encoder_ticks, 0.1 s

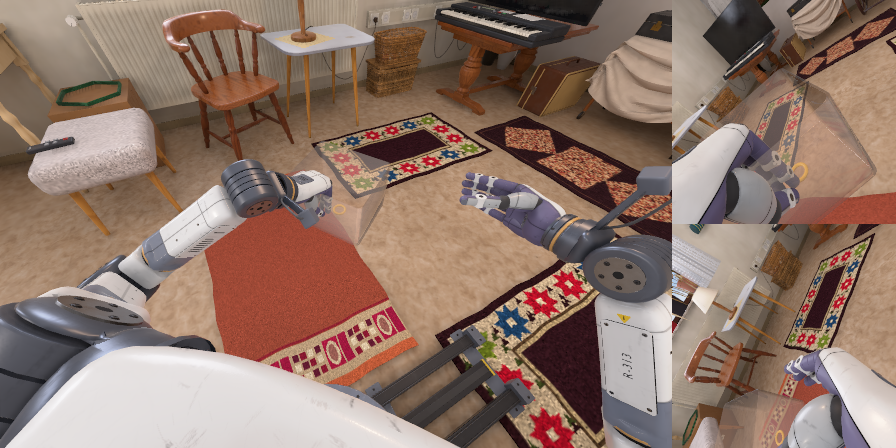R joints 22 28 -12 126 -123 60 -88, 523 -68 794, 10 99 -9, 94 -12 -31, 96, tips 15 -12 123, 21 106 124, 4 106 125, -13 107 122, -28 104 102. L joints 17 48 -17 137 35 -77 31, 483 208 669, 24 -8 -97, -93 27 -26, 0, tips 15 -38 124, 22 -51 126, 3 -49 125, -12 -47 122, -27 -48 109. Torso joints 389. Head 22 50. Camera 121 29 1096, 59 24 -77, 38 -93 0
2297,2364,1908,3480,652,2736,1052,96,15,-12,123,21,106,124,4,106,125,-13,107,122,-28,104,102,2239,2592,1858,3603,2451,1177,2398,0,15,-38,124,22,-51,126,3,-49,125,-12,-47,122,-27,-48,109,389,2300,2618

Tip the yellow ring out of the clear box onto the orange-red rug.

2309,2365,1909,3482,653,2746,1062,96,15,-12,123,21,106,124,4,106,125,-13,107,122,-28,104,102,2250,2594,1860,3609,2458,1167,2402,0,14,-68,109,19,-32,117,5,-42,121,-12,-43,120,-27,-48,108,364,2301,2618
